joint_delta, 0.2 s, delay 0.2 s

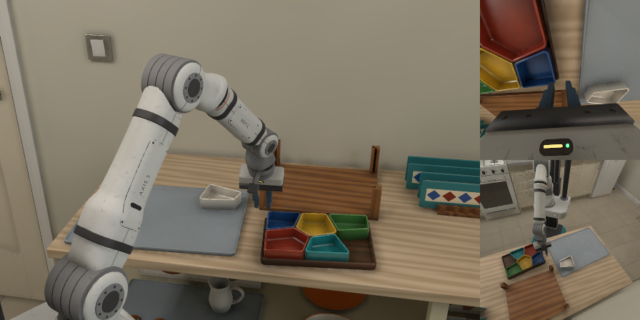R joints -12 35 99 14 31 -37, 651 151 85, 23 18 -96, -61 79 0, 22. Torso joints 435. Camera -283 -778 888, 60 66 -46, 73 -68 -1

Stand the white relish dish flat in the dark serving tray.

R390525449360467875500
